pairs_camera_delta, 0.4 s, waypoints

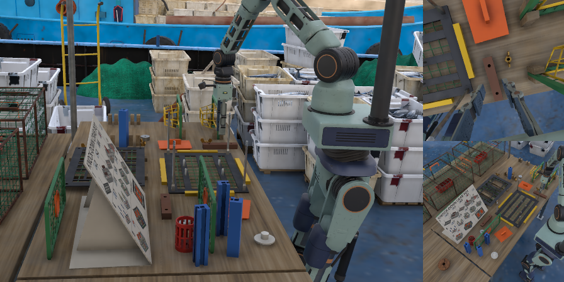R 37 -54 2118, -4 95 31, -16 -31 94, 44. Base. Camera 681, 4 -95 -31

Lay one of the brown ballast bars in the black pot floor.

position x=-2 y=+51 z=+16 rotation rx=+0.0 ry=+0.1 rz=+0.0
